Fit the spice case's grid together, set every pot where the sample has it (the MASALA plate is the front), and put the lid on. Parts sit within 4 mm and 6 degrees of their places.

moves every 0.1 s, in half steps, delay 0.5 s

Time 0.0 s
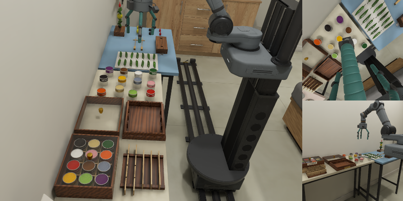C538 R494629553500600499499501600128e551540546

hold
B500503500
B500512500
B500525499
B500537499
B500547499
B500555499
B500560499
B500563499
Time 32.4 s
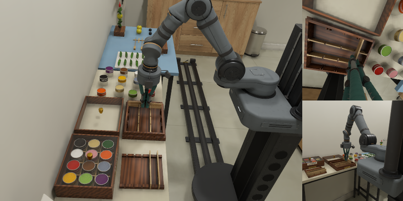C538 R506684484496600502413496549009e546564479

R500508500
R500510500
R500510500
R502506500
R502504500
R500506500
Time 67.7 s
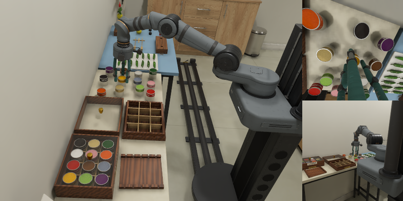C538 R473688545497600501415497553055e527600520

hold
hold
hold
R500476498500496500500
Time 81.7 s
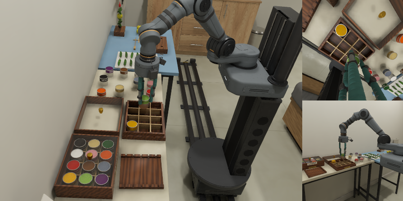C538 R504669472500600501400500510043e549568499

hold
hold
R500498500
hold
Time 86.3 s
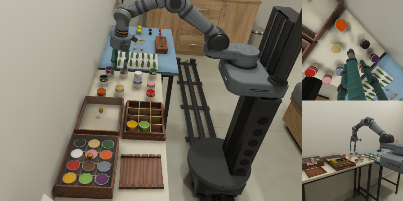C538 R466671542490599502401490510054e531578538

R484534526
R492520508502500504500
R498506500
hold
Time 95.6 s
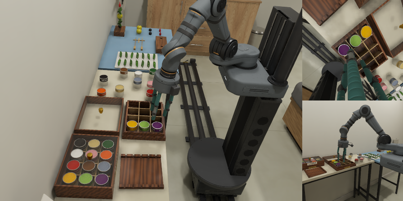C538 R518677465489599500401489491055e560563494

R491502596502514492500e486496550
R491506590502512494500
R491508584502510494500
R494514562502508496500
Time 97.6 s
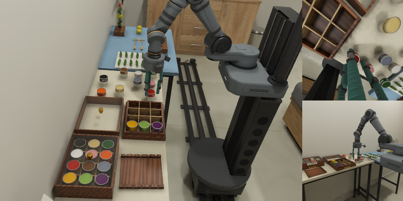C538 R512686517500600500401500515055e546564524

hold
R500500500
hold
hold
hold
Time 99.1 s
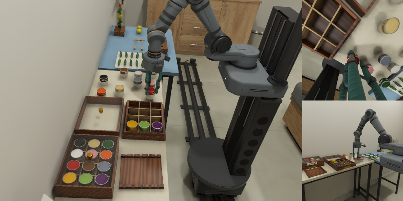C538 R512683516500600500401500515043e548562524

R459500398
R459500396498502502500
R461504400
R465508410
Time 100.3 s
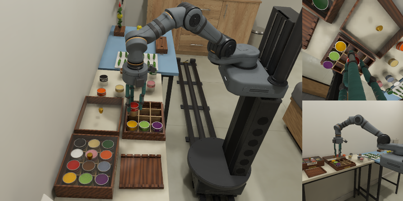C538 R492673465501600501402501518043e540580493

R502518500
R502538500
R500550500
R500550500
R502542500
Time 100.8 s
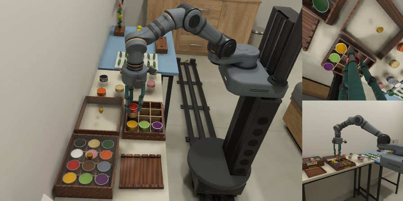C538 R492674465500600500402500519043e540581493

R500530500
R500514500
hold
hold
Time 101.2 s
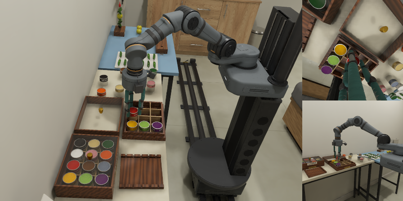C538 R492680465500600500402500519043e539583492

hold
R500502500500500500511
hold
hold
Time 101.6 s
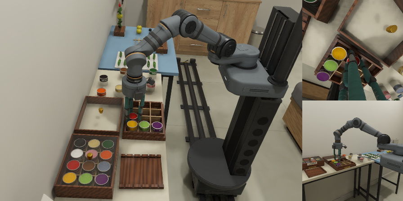C538 R492687465500600500402500519043e538586491

hold
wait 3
R500498500
hold
hold
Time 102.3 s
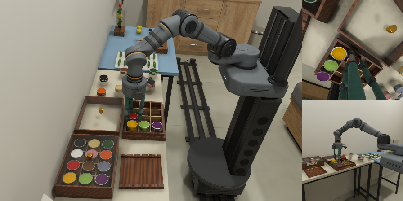C538 R492687465500600500402500519045e538586491

hold
R500478502
R498456508
R492450540500504500500
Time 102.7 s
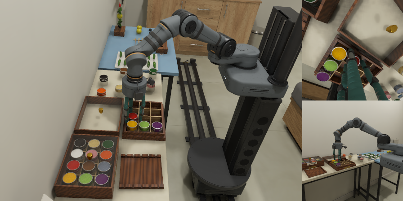C538 R492687465500600500402500519054e538586491

R486460574500508500500
R481476596500508498500
R481490602500508498500
R481498604500508500500
R483500604500508500500
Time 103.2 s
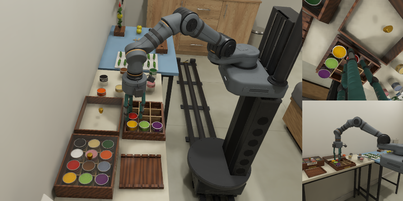C538 R492683465500600500402500519054e539583493

R483500604502508498500
R481500604502508500500
R481500604500508500500
R481498604500508500500
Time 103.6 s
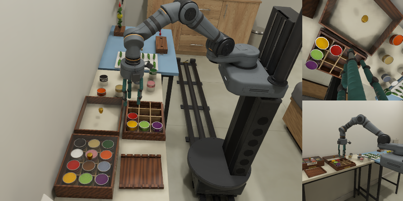C538 R488677484500600500403500524054e538577505

R481500604502508500500
R481502602502508500500
R479500602500508500500
R479500604500508500500
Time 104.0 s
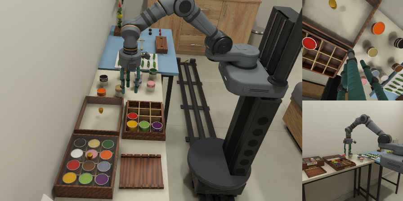C538 R484677507500600500405500530054e536574519

R481500604500506500500
R481502602500508500500
R481504600502508500500
R483508590502506500500
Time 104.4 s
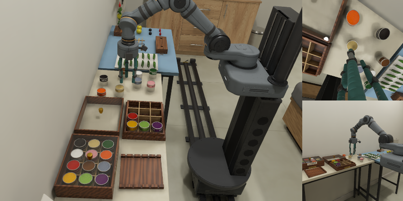C538 R480677530500600500407500536054e533575533

R486514566500506500500
R492518540
R496512516
R498504504502500502500
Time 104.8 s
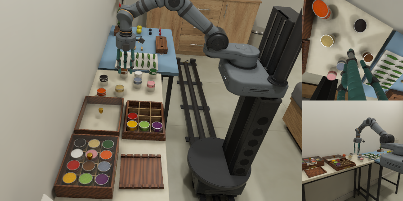C538 R476677552500600499409501541054e530579547

hold
hold
hold
R500520498
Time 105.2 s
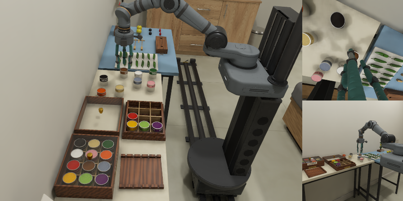C538 R474680568501600499410501544054e528584557

R500538498
R500542500
R500532502
R500518500
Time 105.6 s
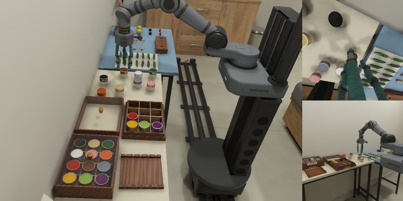C538 R473680568500600500410500545054e528584557

hold
R500500500
hold
hold
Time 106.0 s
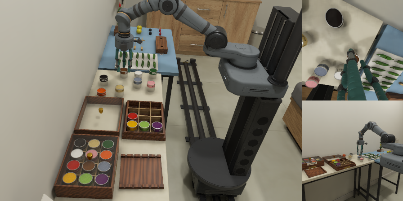C538 R473686568500600500410500545054e526587557

hold
R500500500500500500486
hold
hold
hold
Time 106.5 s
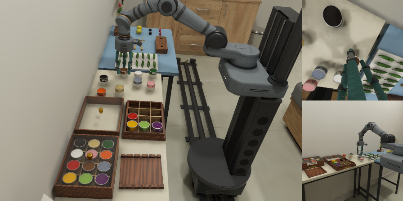C538 R473689568500600500410500545054e526588557

hold
hold
R500500500500500500496
hold
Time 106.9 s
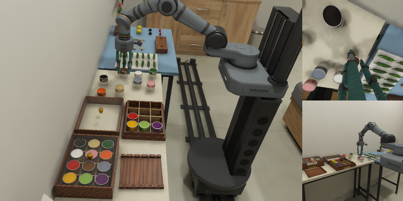C538 R473689568500600500410500545044e526588557

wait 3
R500478498
R502452496500498500500
R508430482500496500500
R514422464500496500500
R520434436500494500500
R525456416500494498500
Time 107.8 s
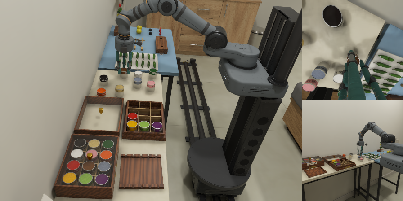C538 R474688568500600500410500545043e526588557

R531478404500494498500e524466434
R531492402500494498500
R531498400500494498500
R531500402500494500500
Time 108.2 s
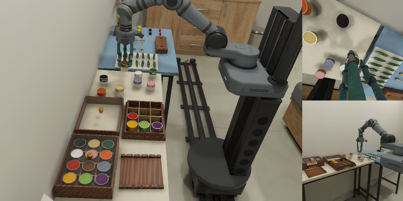C538 R475673563499600500409499542043e530580554

R533500402500494500500
R533498400500494498500
R531500400498494498500
R531502400498494500500
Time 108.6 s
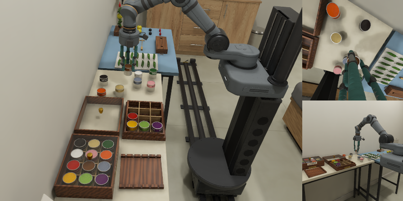C538 R482669541500600500407500538043e536572541

R531500402500494500500
R533498402500494500500
R531498400498494500500
R531500400498492500500
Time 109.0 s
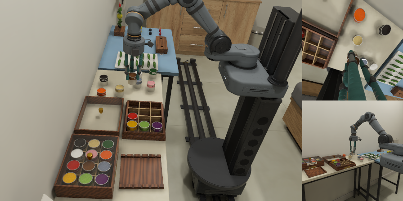C538 R488669520500600501406500534043e541568528

R531500402
R531502402500494500500
R529506406500494500500
R525514416498494500500
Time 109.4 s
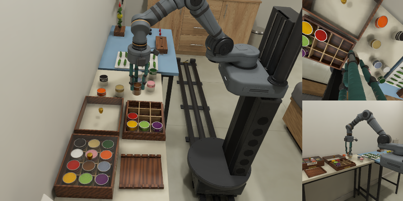C538 R495669498500600500404500530043e545566515

R518520442498496500500
R510524468498498500500
R504516488498498500500
hold
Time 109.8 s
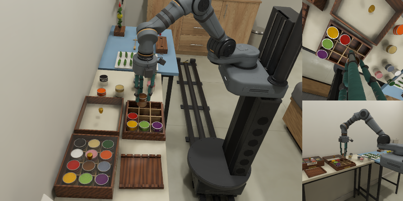C538 R502669476500600501403500525043e549567503

hold
R500498500
hold
R500500500
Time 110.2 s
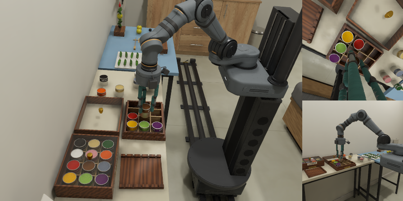C538 R506674465500600500403500522043e549571494

hold
hold
hold
R500518500
R498538500502500498500
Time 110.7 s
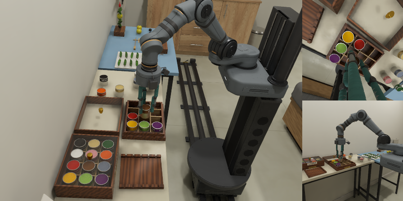C538 R506674465500600500402500522043e549571494

R498548500
R498548498
R500540500
R500528500
R500514500
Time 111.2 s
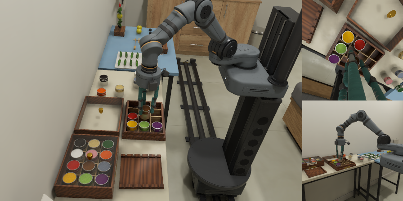C538 R506677465500600500402500522043e549571493

hold
hold
R500500500500500500511
hold
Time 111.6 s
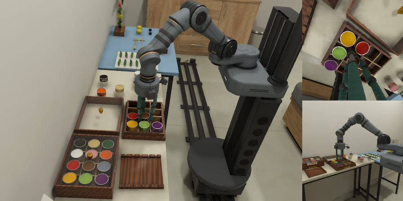C538 R505686465501600501402501522043e545577491

hold
hold
hold
hold
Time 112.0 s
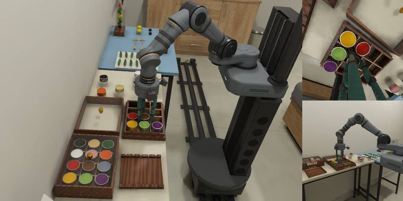C538 R505687465501600501402501522043e545577490

R500478500
R500456506
R496450534
R490460566
R487476588500502500500
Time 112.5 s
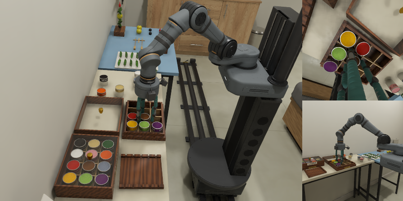C538 R505687465501600501402500522054e545577490

R485490600
R485498604
R485500604
R487502604500502498500
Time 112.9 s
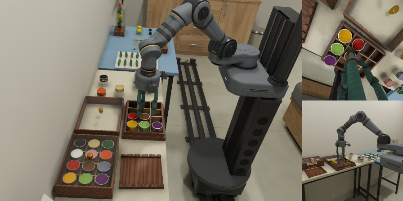C538 R505679470500600501402500522054e547573494

R487500604
R485500604502502500500
R485500604
R485500604500502500500
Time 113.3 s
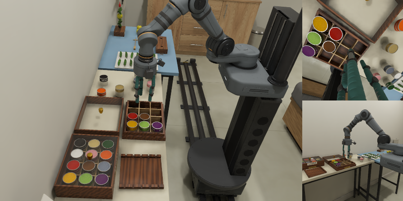C538 R502677491500600500403500523054e546567508

R485502602
R487504598
R489508588
R490514564502502500500
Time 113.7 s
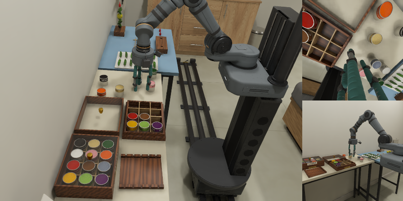C538 R498677514500600500403500524054e544566522

R492518540
R496512518
hold
hold
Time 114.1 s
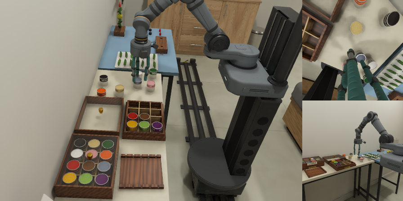C538 R496677536500600499403500524054e542566536

hold
hold
R500520500
R500538500
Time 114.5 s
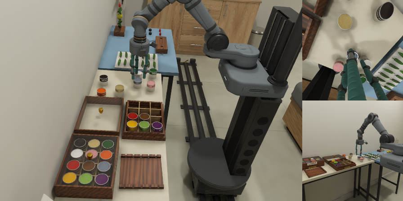C538 R494680544500600500403500525054e540568542

R500540500
R500530500
R500516500
hold
hold
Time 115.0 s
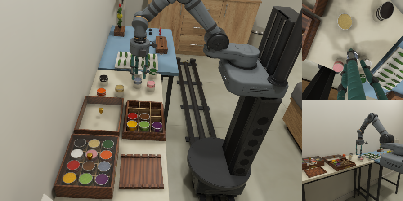C538 R495682544500600500403500525054e539568542

hold
R500500500500500500486
hold
hold
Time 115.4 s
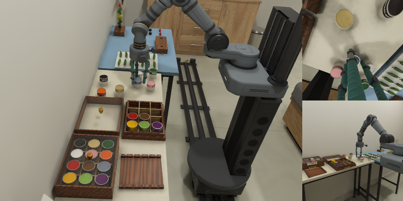C538 R495688544501600500403500525054e536572542

hold
hold
hold
hold
R500500500500500500506
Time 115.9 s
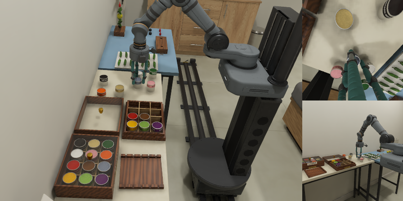C538 R495688544500600500403500525045e536572542

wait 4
R500478500
R502454498
R506432486
R512424468500500500500
R518436442
R525456420e536474446
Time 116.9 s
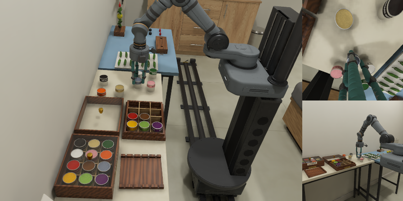C538 R495688544500600500403500525043e536572542

R529478406
R531492402
R531498404
R529500404498500500500
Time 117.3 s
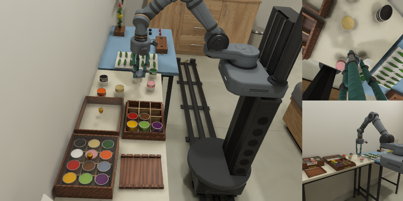C538 R496675541500600500403500525043e543565540

R529500402
R531498402
R531498402
R529500404
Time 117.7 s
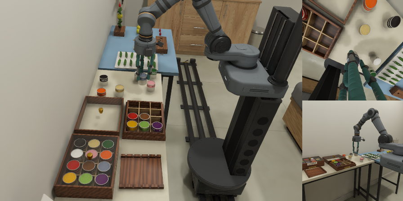C538 R502669521500600501403500525043e550561528

R529502404
R529502404
R529506408
R527514418
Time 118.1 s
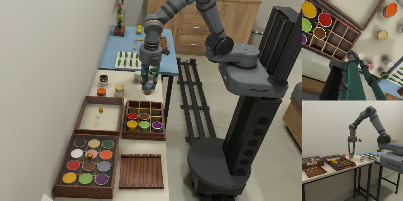C538 R508669500500600500403500525043e554560516

R518520442
R508522468
R502516488
hold
